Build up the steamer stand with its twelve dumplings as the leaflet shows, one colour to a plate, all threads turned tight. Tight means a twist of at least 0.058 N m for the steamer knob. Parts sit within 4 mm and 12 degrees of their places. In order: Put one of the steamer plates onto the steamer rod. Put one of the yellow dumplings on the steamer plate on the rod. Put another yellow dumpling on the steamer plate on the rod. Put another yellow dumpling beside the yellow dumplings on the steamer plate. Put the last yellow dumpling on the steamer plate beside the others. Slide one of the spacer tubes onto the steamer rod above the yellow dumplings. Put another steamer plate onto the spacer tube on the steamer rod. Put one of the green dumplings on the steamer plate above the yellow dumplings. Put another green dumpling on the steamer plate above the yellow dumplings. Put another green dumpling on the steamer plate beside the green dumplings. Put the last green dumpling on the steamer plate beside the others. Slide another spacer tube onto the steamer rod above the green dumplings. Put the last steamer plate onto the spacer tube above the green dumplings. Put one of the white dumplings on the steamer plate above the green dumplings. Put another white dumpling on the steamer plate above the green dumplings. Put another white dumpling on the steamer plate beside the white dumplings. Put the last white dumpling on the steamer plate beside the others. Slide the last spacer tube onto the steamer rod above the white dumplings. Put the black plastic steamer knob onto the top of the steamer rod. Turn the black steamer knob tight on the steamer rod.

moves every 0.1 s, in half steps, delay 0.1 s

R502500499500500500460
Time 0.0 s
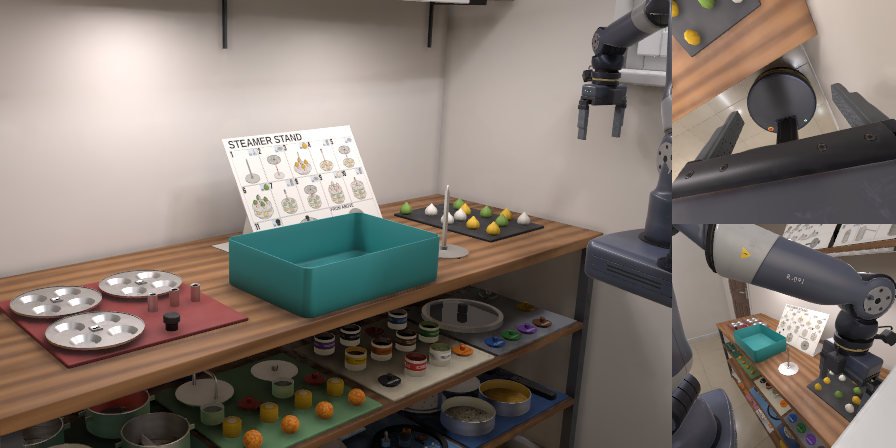C516 R667577733500600500587500549110e676484657

R500500500500500500460
R500498500500500500460
R500498500500500500460
R502498499500500500460
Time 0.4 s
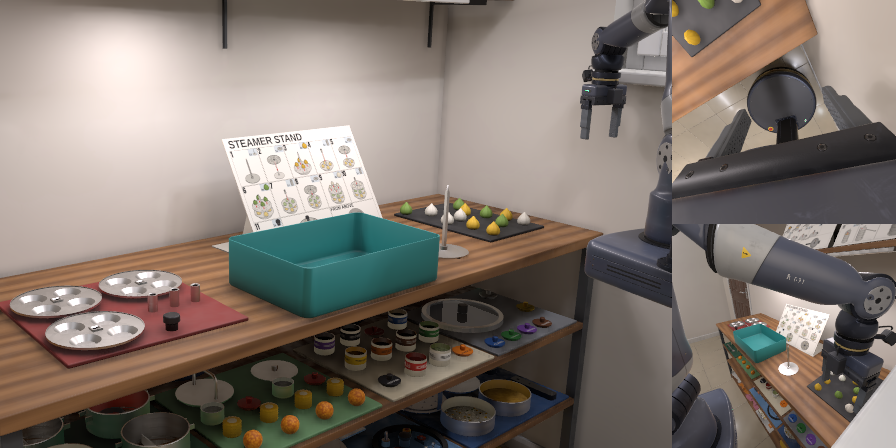C516 R667577733501600500587500549086e676484657

R502500499500500500460
R502500499500500500460
R500500500498500501467
hold
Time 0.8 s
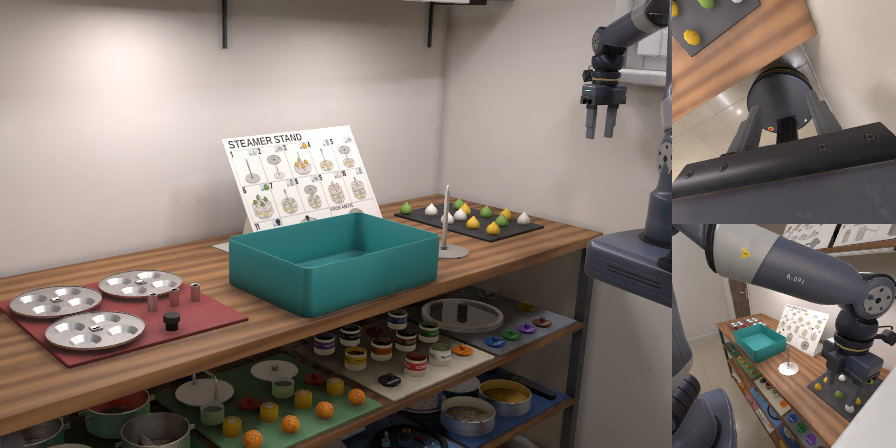C516 R667577733500600500587500549050e676484657

R502498499
hold
hold
hold
B500502500
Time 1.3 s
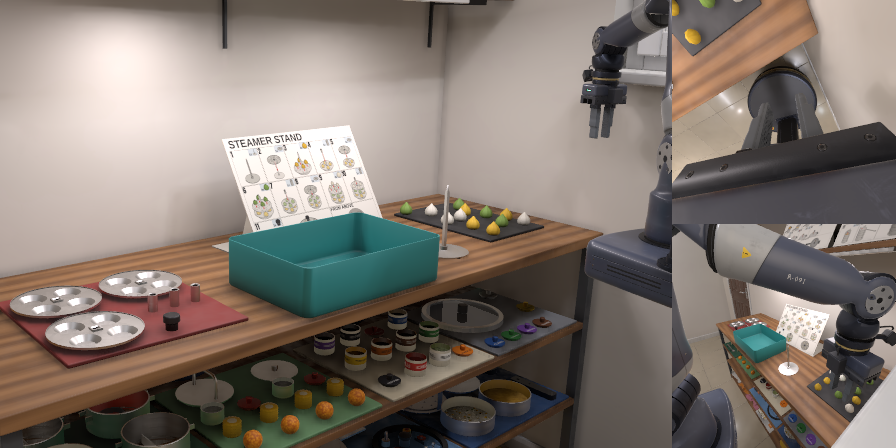C516 R667577733500600499587500549030e676484658

B499508500
R499500498 B498517500
B497525500
B496533500
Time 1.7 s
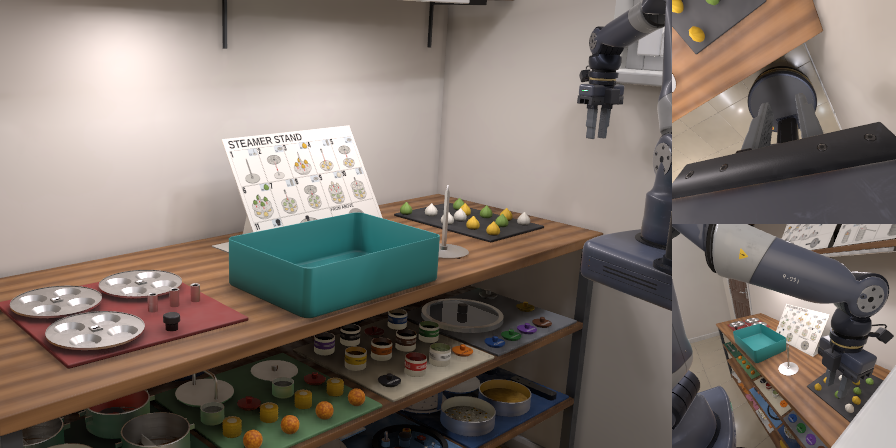C516 R663577730500600499587501549030e673484656

B495539500
B494546500
B493553500
B492557500
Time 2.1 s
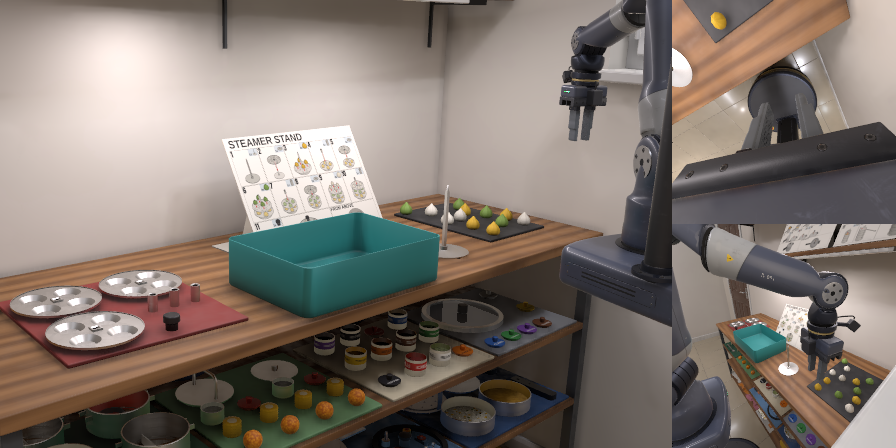C516 R648577719500600499587501549030e659484645

B492560500
B492564500
B491566500
B491569500
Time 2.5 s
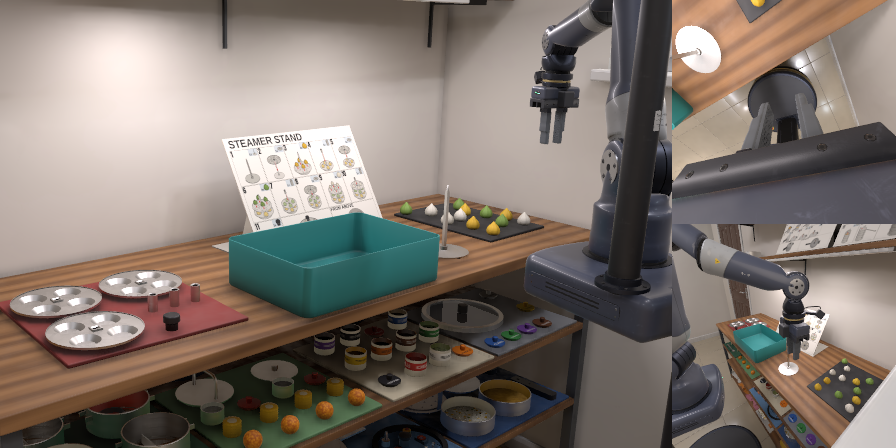C516 R625577703500600499587500549030e638484629

B491569500
B491568500
B491566500
B492563500
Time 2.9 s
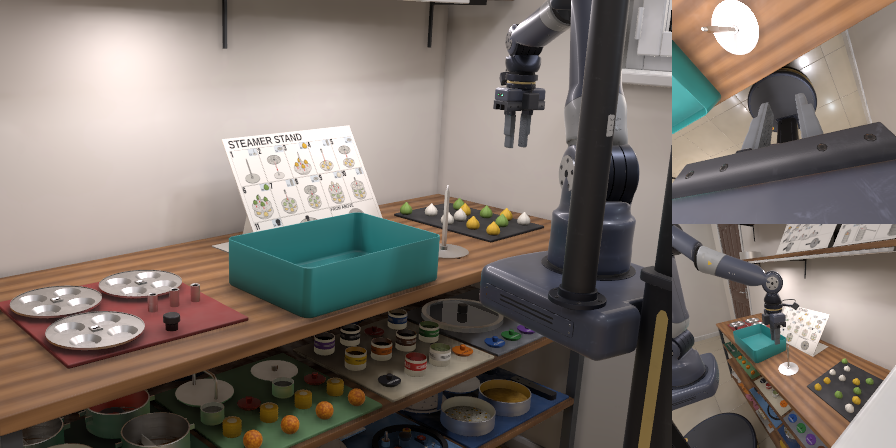C516 R603577687500600499587500549030e613484611

B493560500
B493557499
B493551499
B494544500
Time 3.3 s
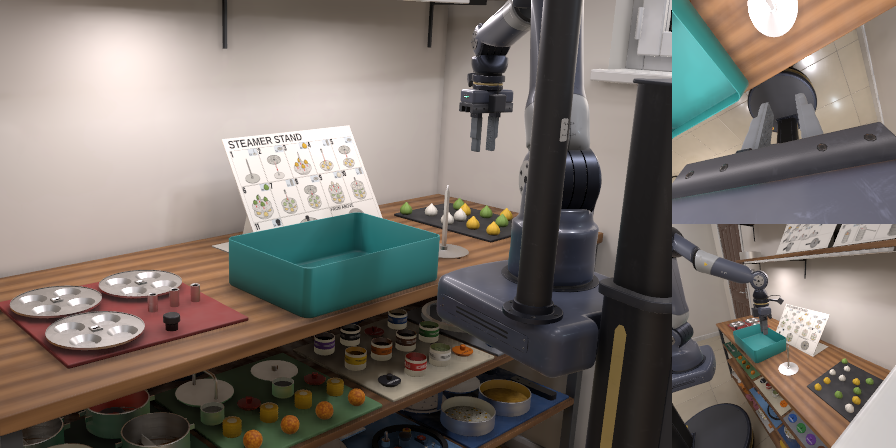C516 R579577669500600499587500549030e591484595

B495537500
B496529500
B497522500
B499514500
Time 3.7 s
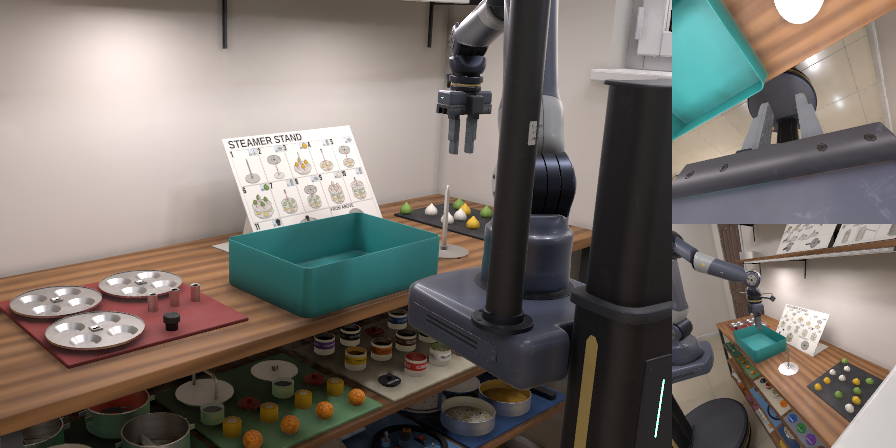C516 R568577661500600499587500549030e577484585

B500507500
hold
hold
hold
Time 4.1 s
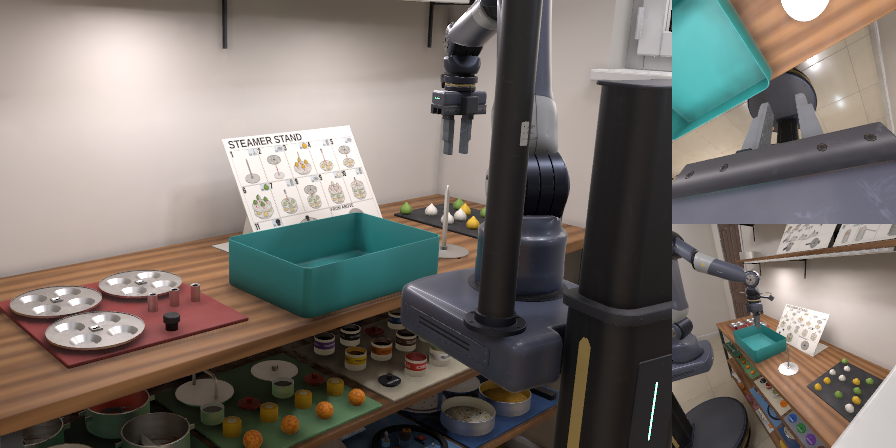C516 R565577659500600499587500549030e574484583

hold
E499500
E484500
E456500
E423500
E395500
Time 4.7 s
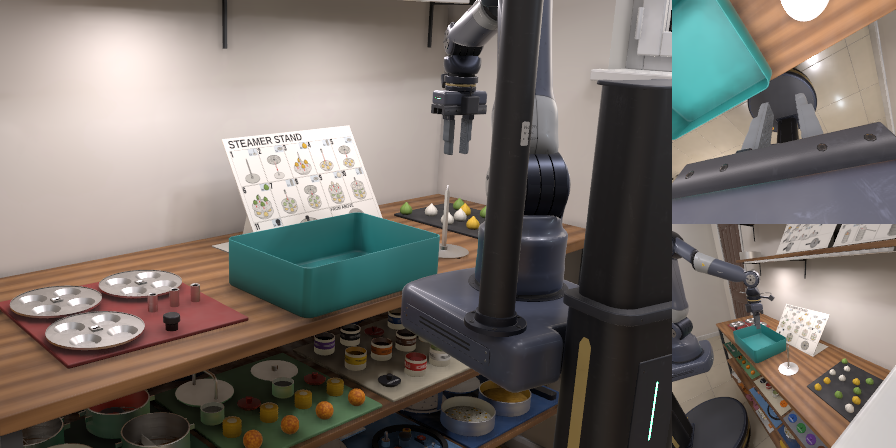C516 R565577659500600499587500549030e574484583

E383500
E389500
E413500
E448500
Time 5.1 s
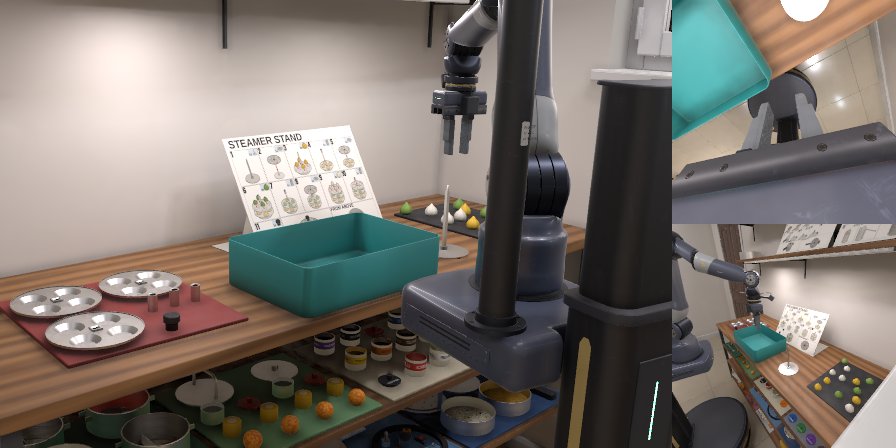C516 R565577659500600499587500549030e574484583

hold
hold
hold
hold
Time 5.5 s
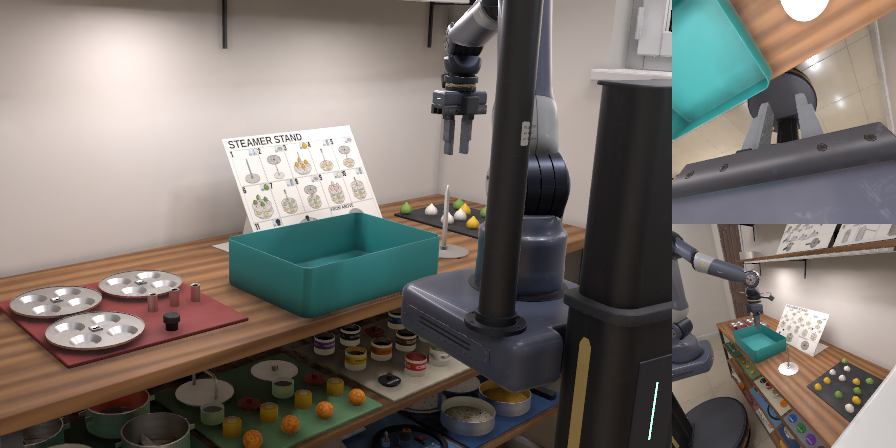C516 R565577659500600499587500549030e574484583

hold
hold
R477506492
R450512486502500500500
R426514480506498503500
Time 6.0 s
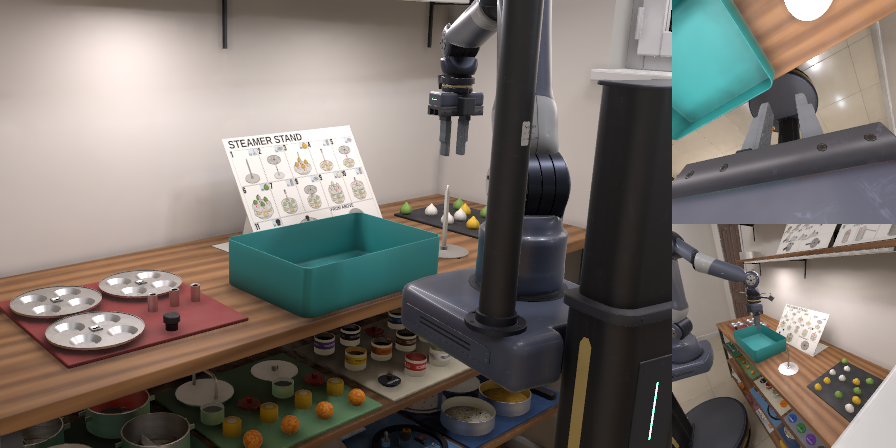C516 R561578658500600499587500549030e574484583

R411516476507498505500
R399518472507498505500
R399518474509496506500
R399520474511496508500
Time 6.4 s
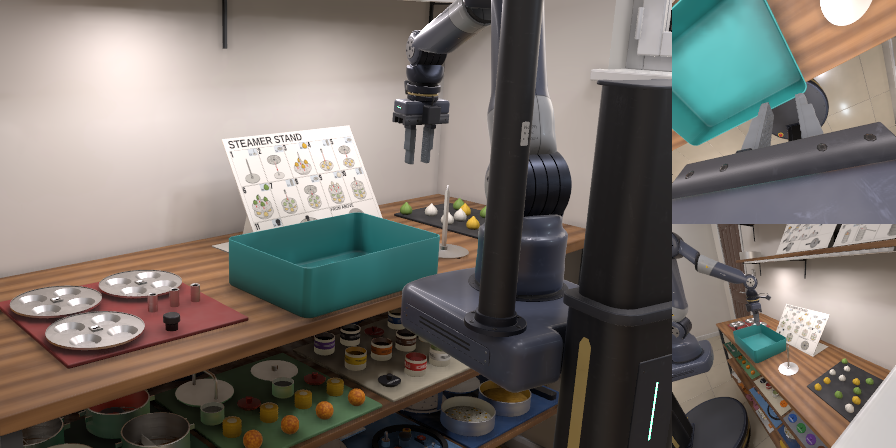C516 R541582652497600505587500550030e569483581

R399520474511498508500
R399520472509498507500
R397520474511496508500
R399520474511496508500
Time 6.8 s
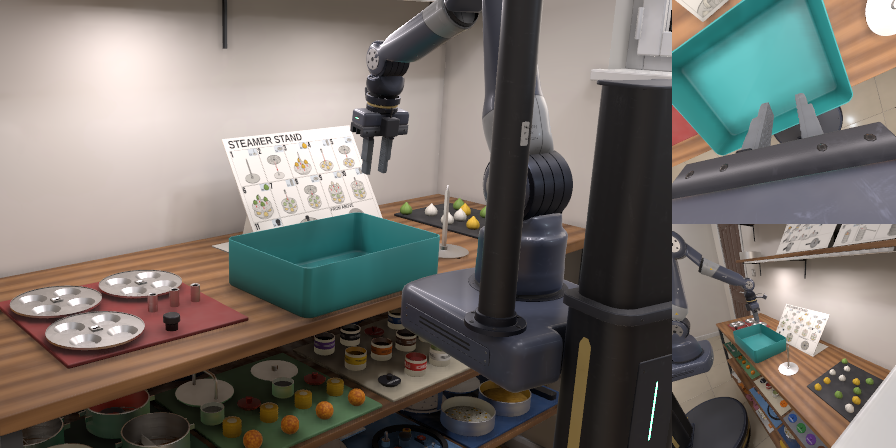C516 R518587647493599512585500552030e563484580

R397522474513496510500
R399524476513496510500
R399524476513496510500
R397524475513496510500
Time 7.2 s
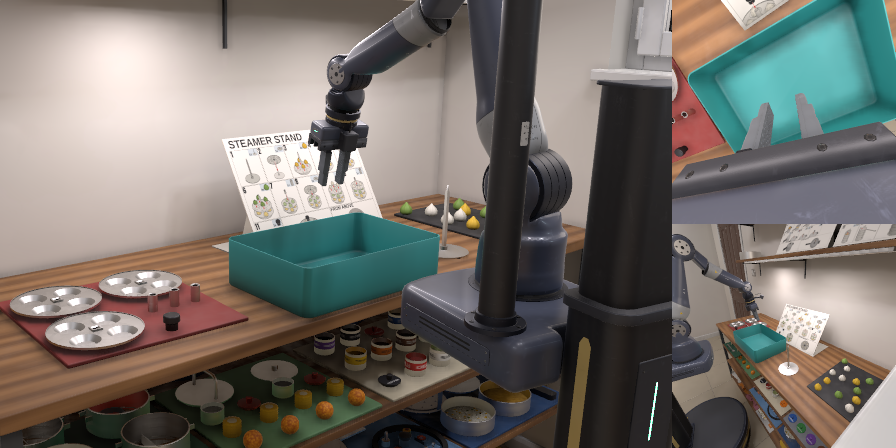C516 R496592641486597521584500555030e555486581

R401526476511496510500
R400528478511496510500
R400528478513496508500
R400528478513496508500
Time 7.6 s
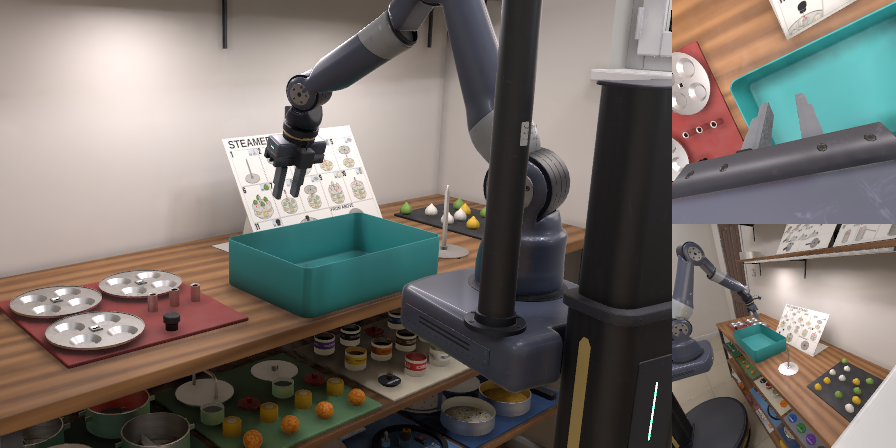C516 R476597637480594528582500557030e542490582

R400530478513496510500
R404532479511496510500
R404534479511496510500
R404538479511496510500
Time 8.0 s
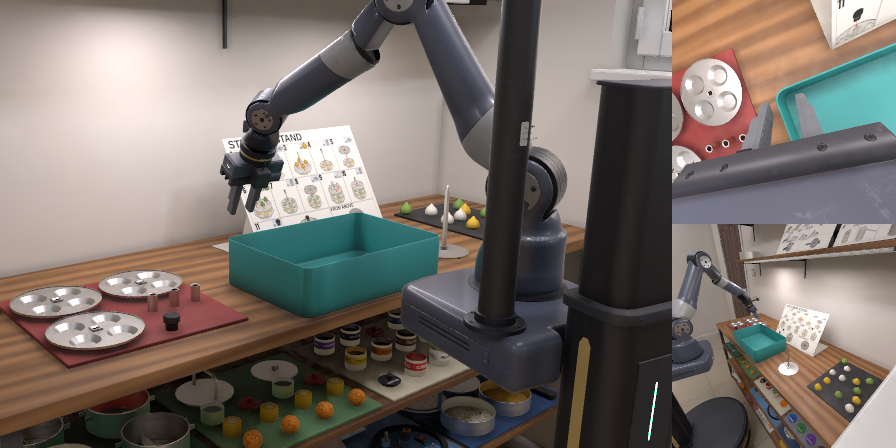C516 R451605631473589537580500559030e528498582

R404538479511496510500
R406540481511496510500
R406544481511496508500
R409546484509496507500
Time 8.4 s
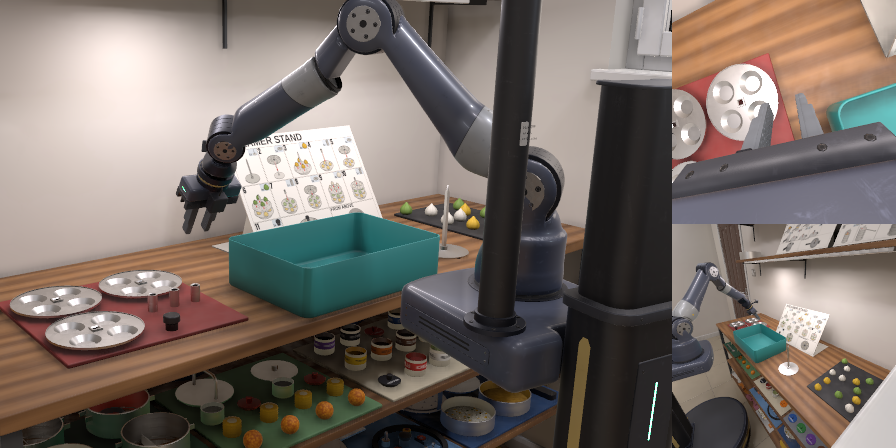C516 R429614627467584543579500562030e513510581

R413548484507496507500
R421550485507498507500
R431546487507498507500
R449538492
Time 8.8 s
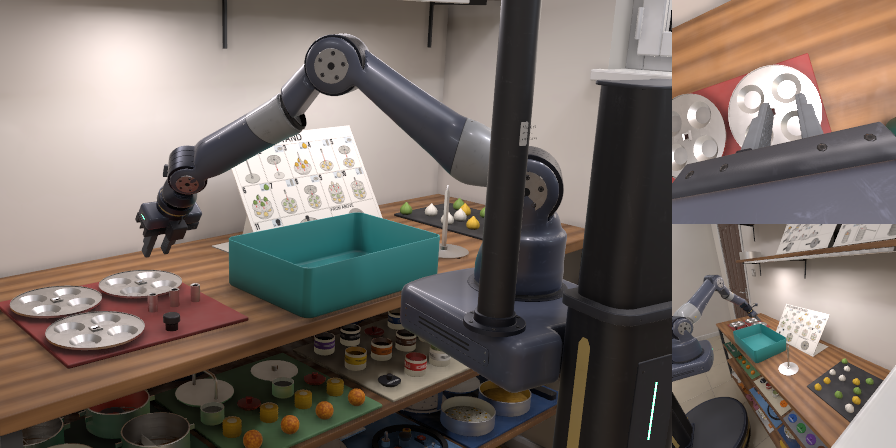C516 R410625623462580546578500563030e500527579

R466528495
R486512498
R498502500
hold
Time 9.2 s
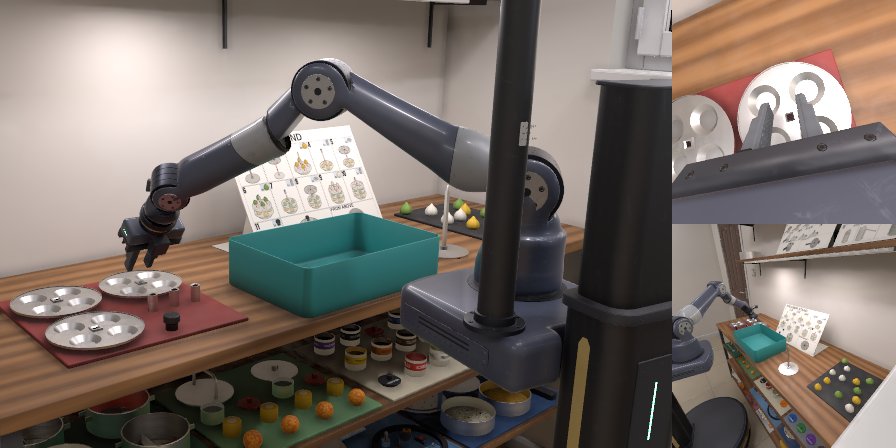C516 R403631622461579547577500564030e495537578

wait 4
R504496501
hold
hold
hold
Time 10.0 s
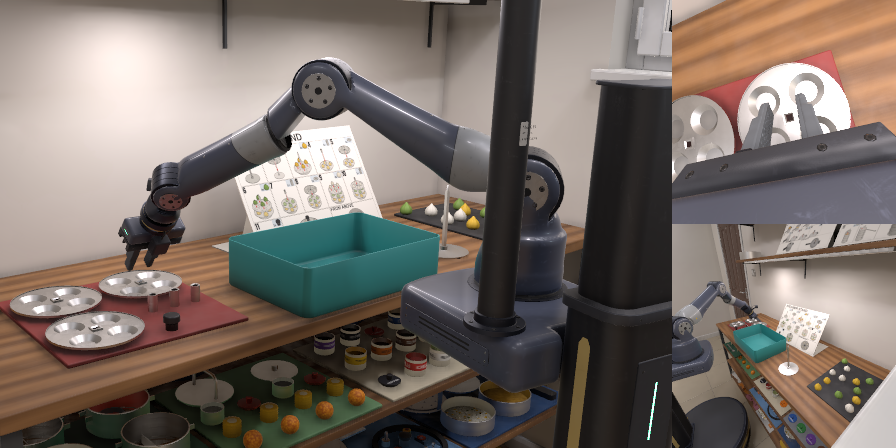C516 R404630622461579547577500564030e495537578

R505500495500498500500
R510506489500496500500
R507514491
R502520498
R502524500
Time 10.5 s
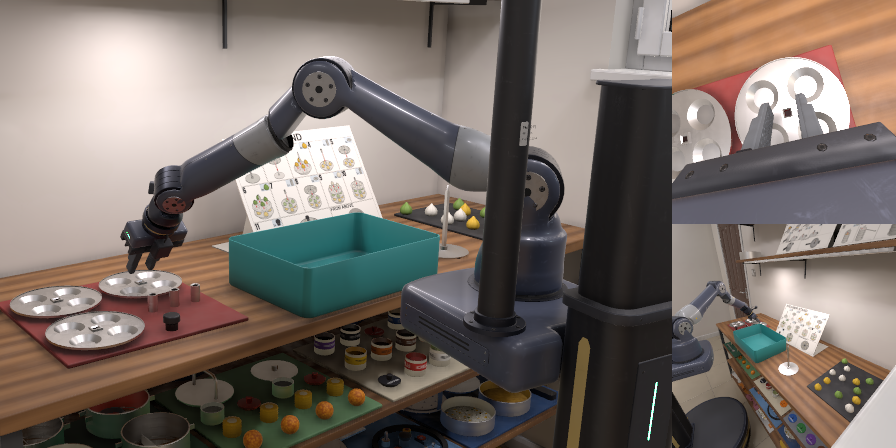C516 R405632621460579546576500565030e495537578

R504522501
R502514498
R502506500
hold
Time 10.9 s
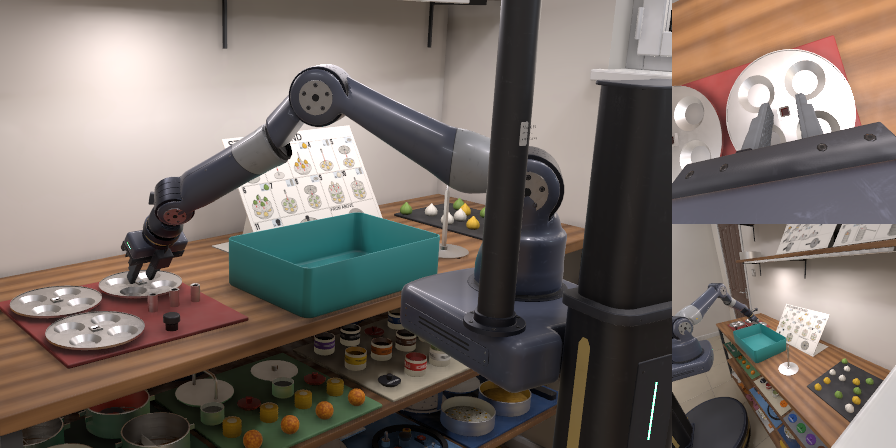C516 R405637621460579546576500565030e494540578

hold
R502498498500500500470
hold
hold
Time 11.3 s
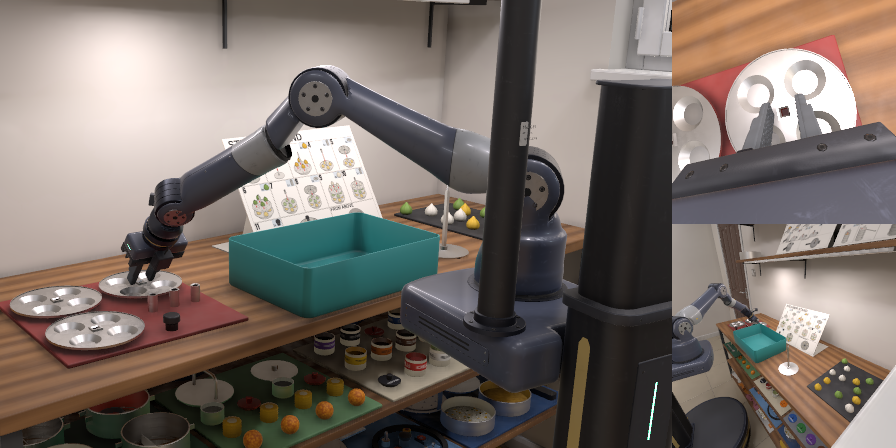C516 R405638621460579546576500565024e494540578

hold
hold
hold
R504476501
R506452501
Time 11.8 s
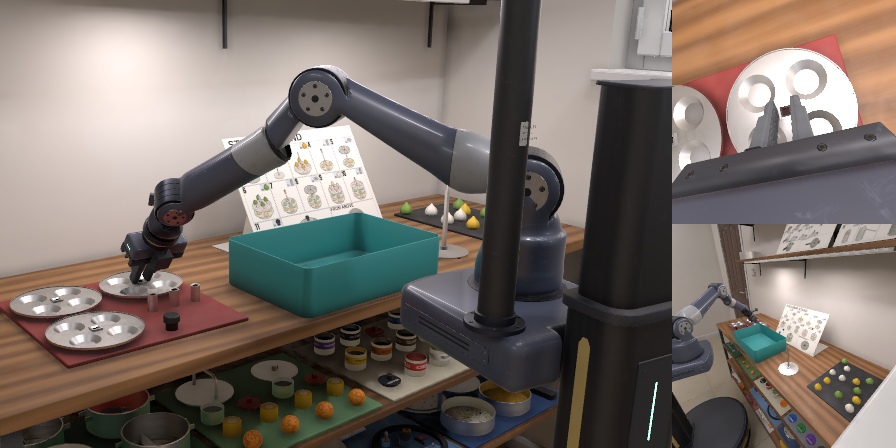C516 R405637621460579546576500565017e494540578

R520428501
R540418502502502500500
R552412504
R558416507500502500500
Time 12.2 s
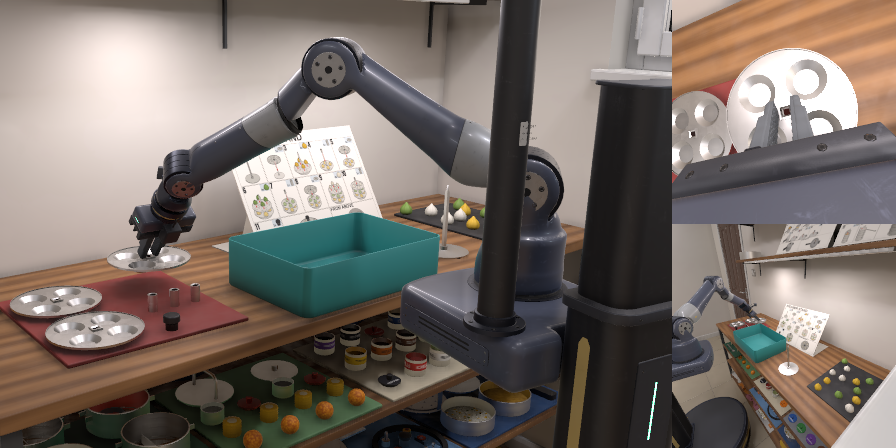C516 R410622621460579547576500565017e499528578

R562416508500504500500
R562418506
R556424503500502500500
R550436502
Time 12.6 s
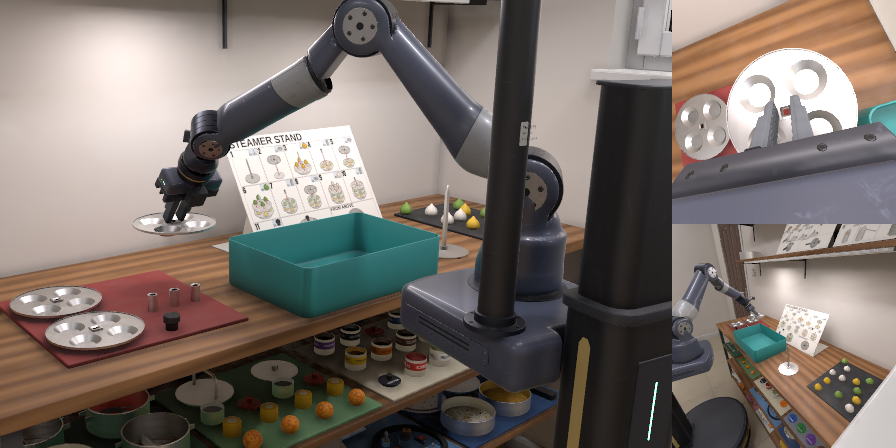C516 R423605623461579548577500563017e511511577

R539450498500502500500
R529464498
R516480499
hold
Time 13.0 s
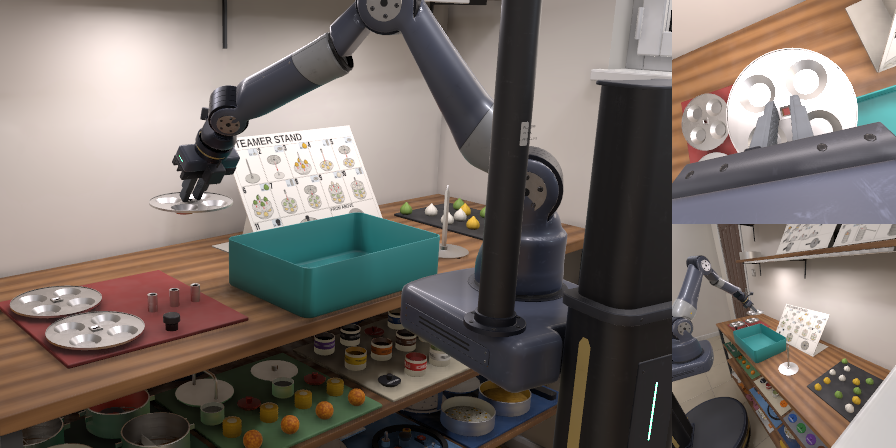C516 R430595622461579548578500563017e520502575

hold
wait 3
B500496500
B501488500
B503478500
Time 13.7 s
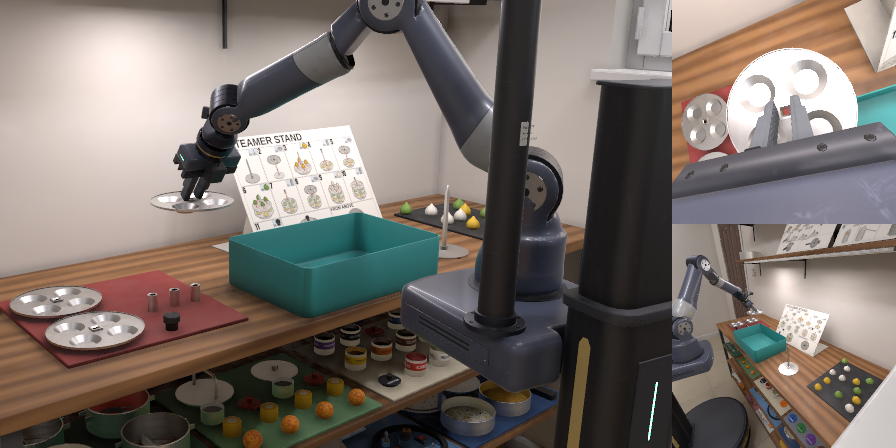C516 R431595623462579548578500563017e521502575

B503470500
B504462500
B505455500
B505449500
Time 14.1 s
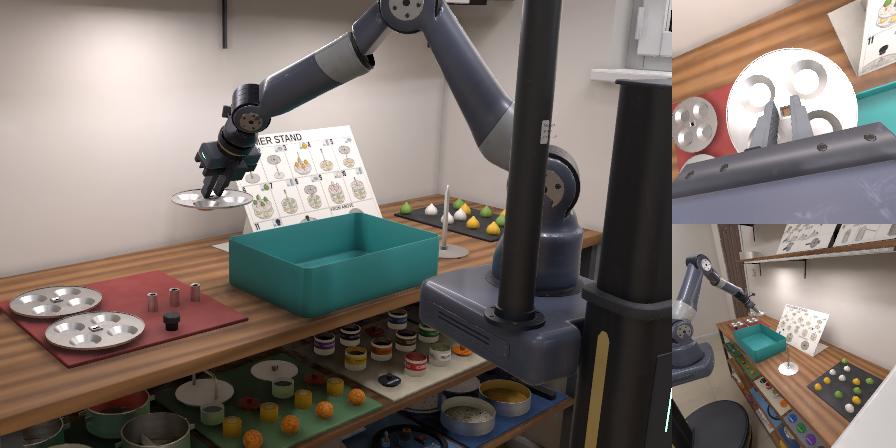C516 R441595630461579548578500563017e532502583

B505444500
B506439500
B507434500
B507433500
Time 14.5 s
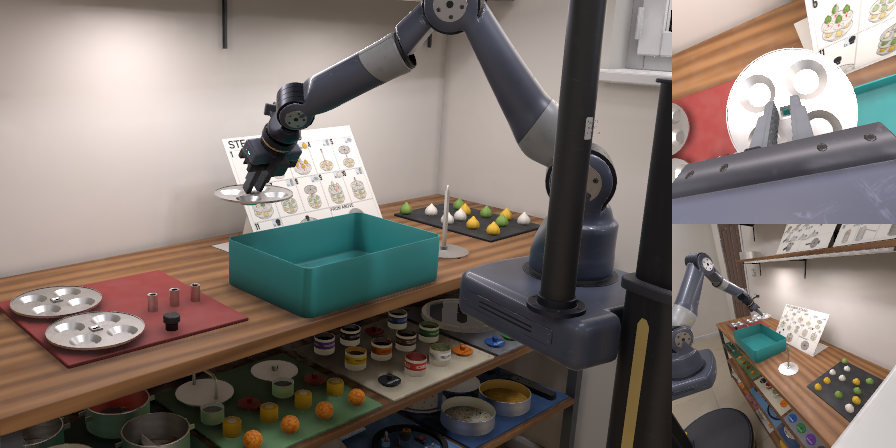C516 R462595644461579548578500563017e552502596

B508431500
B507433500
B507433501
B507436500
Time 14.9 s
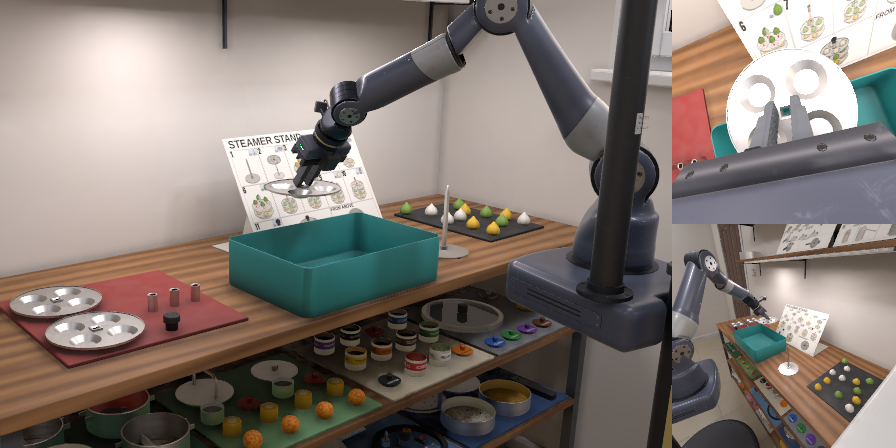C516 R487595661461579548578500563017e577502614

B506438500
B505444500
B505450500
B505456500
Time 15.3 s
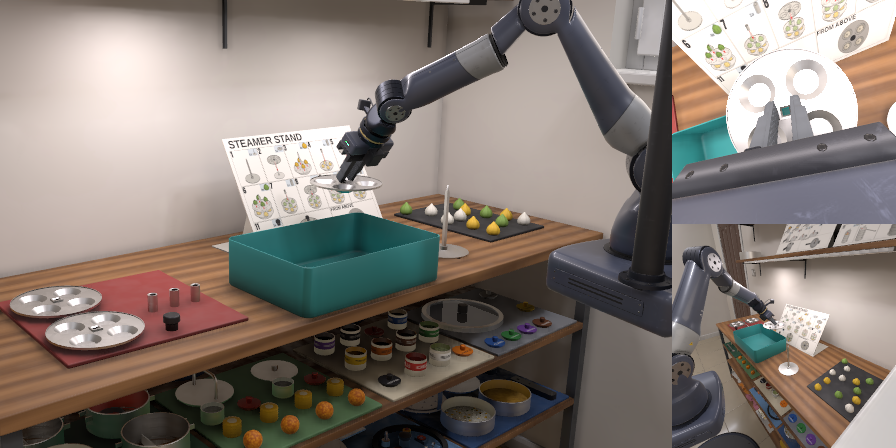C516 R509595677461579548578500563017e599502629

B504463500
B503470500
B502479500
B501488500
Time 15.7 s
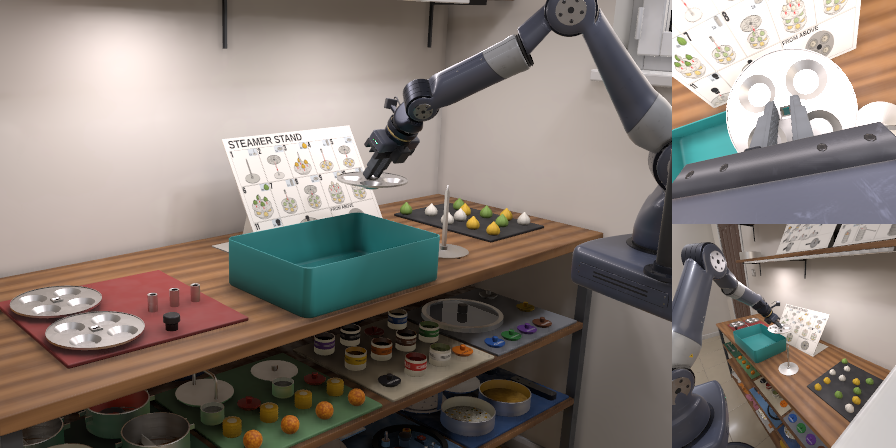C516 R523595686461579548578500563017e613502639

hold
hold
hold
hold
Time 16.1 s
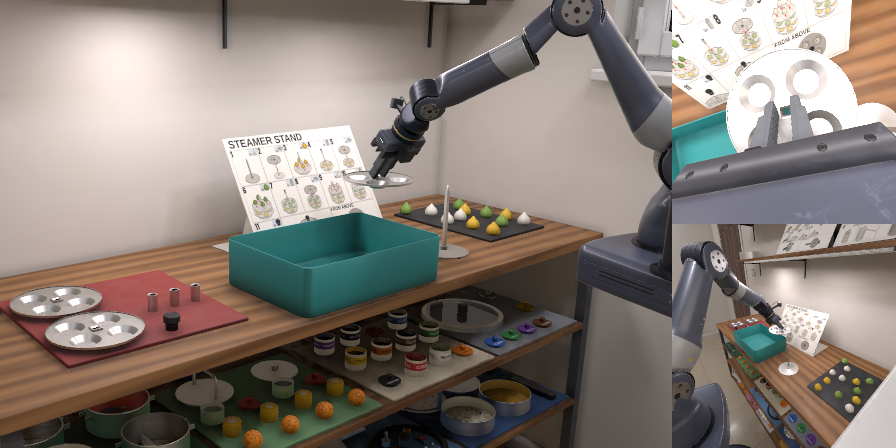C516 R526595688461579548578500563017e616502641

R523494498500502500500
R542490492500504500500
R555486488500506500500
R559486487500508500500
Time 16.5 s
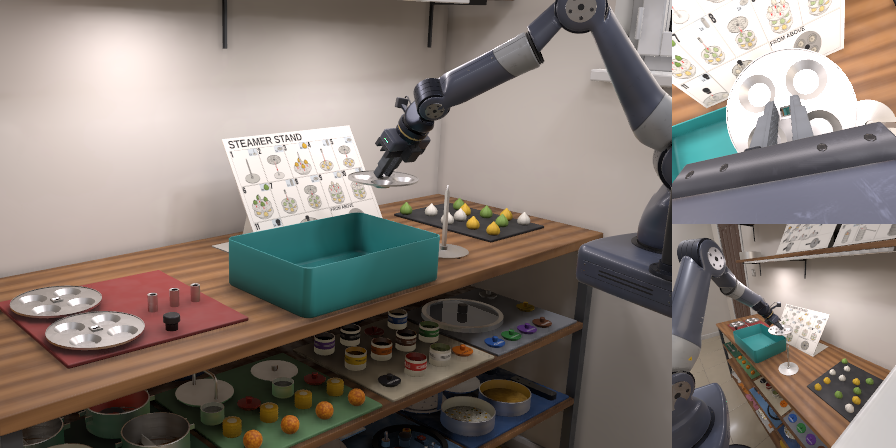C516 R530594687462579548579500562017e618499640

R548490489500508500500
R535494493
R519498497
R508498499
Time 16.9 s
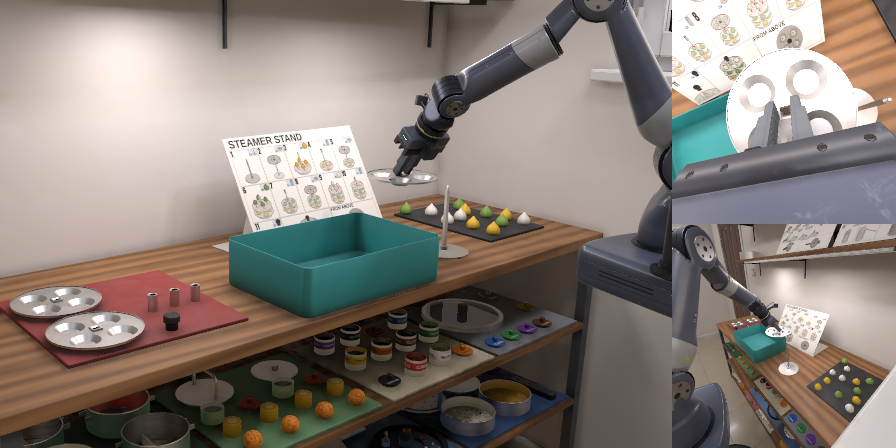C516 R540593685464579550582500558017e625495638

hold
hold
R520496511
R543496523
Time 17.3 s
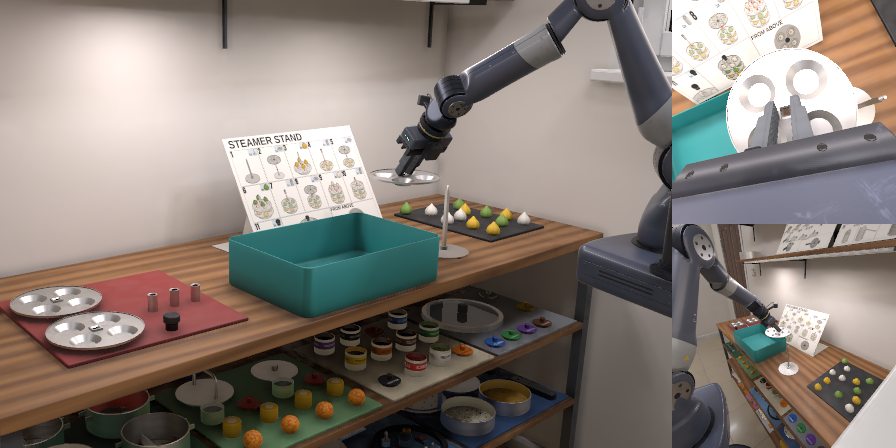C516 R541593685464579550582500558017e625494637

R563498534
R576498545500502500500
R584500548
R580502545
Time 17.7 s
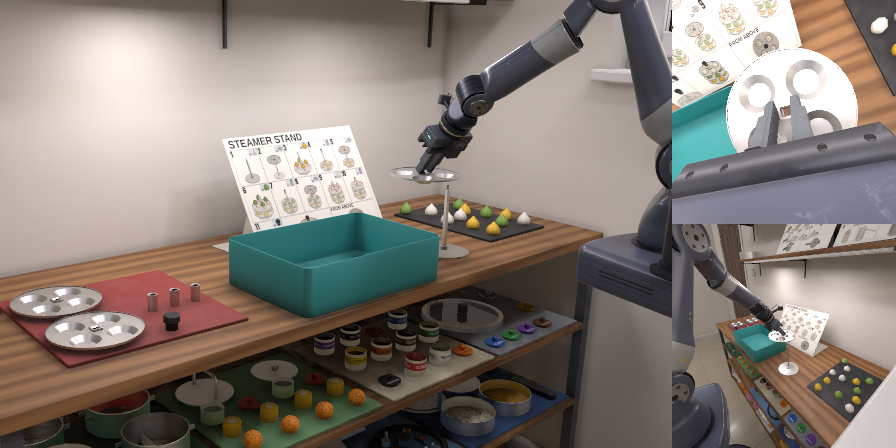C516 R555593693465579550582500557017e633491640

R563504534
R545506523
R526506514
R513502506
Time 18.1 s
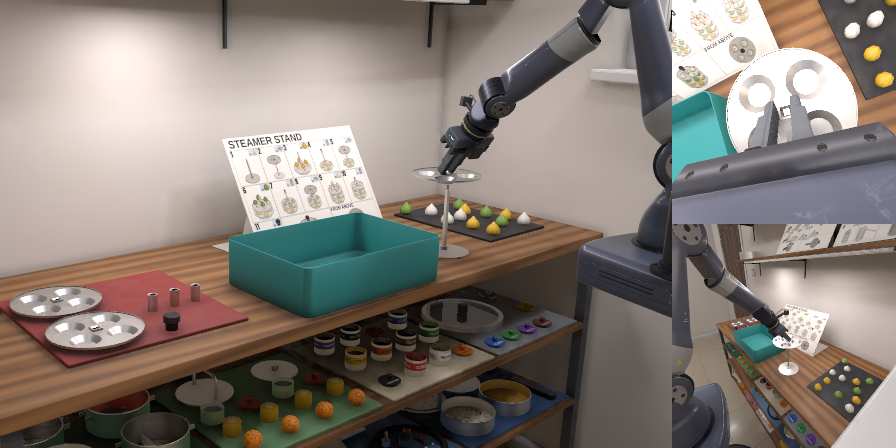C516 R567594700465579550582500557017e639488642

R506506501
R504512501
R502516500502500500500
R502516500
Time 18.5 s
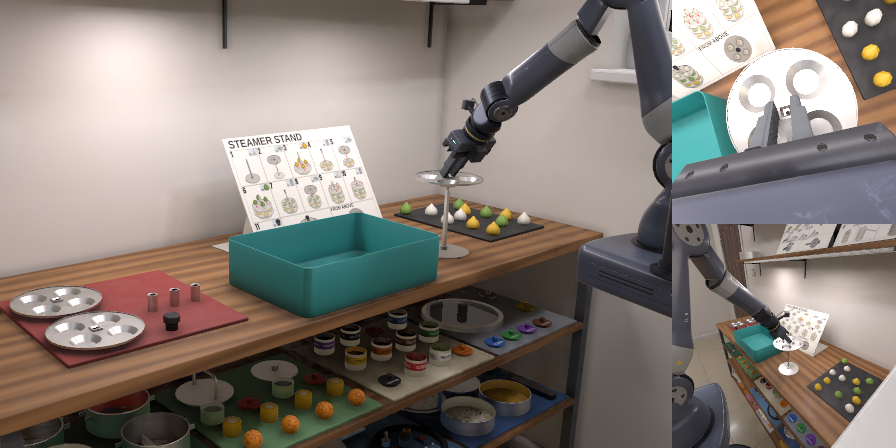C516 R568597701465579550582500557017e639489643

R502520500
R502522500
R502528498
R502534498
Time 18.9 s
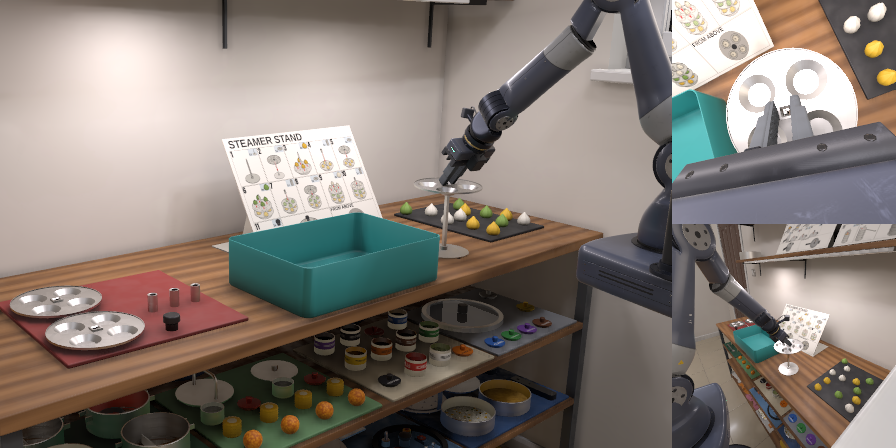C516 R568602701465579551582500557017e636490645

R502550500
R504568501
R504576501
R504578501
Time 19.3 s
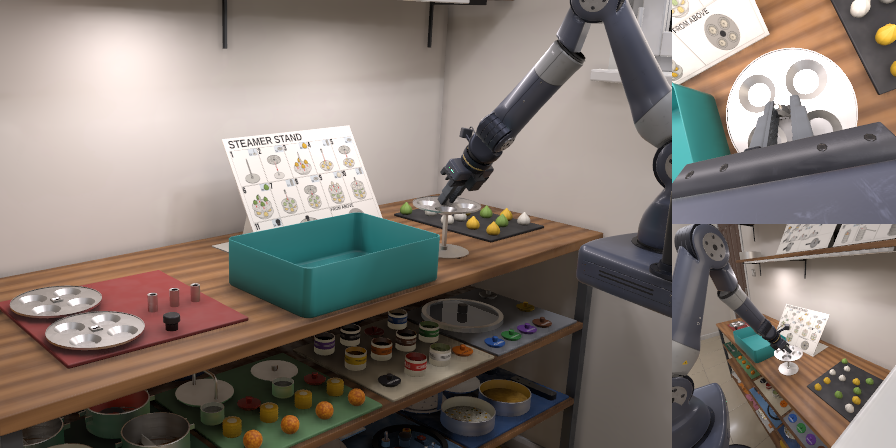C516 R568615700465579550582500557017e628495649

R504576501
R504572501
R504554501
R504532501
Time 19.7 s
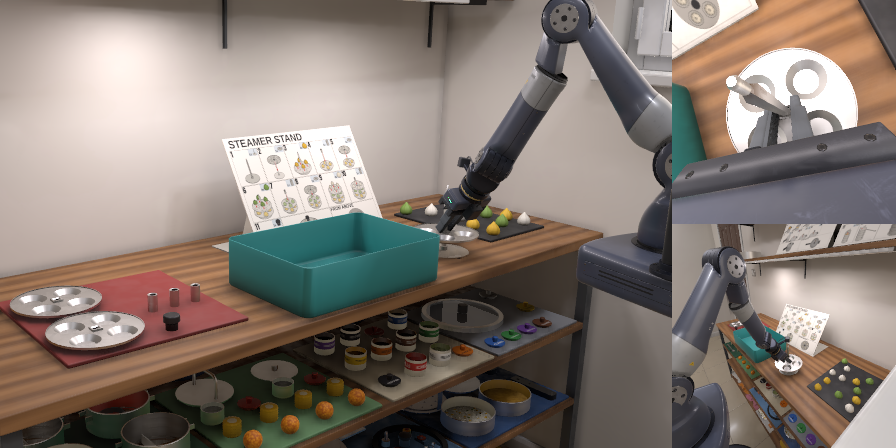C516 R568631700465579550582500557017e617505655

R504516501
R504508501
hold
hold
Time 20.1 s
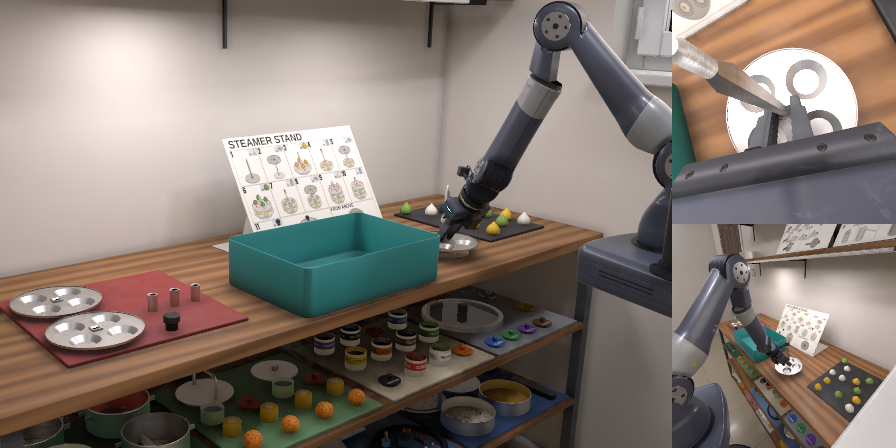C516 R568635700465579550582500557017e614509657

hold
R504498501500500500511
hold
hold
hold
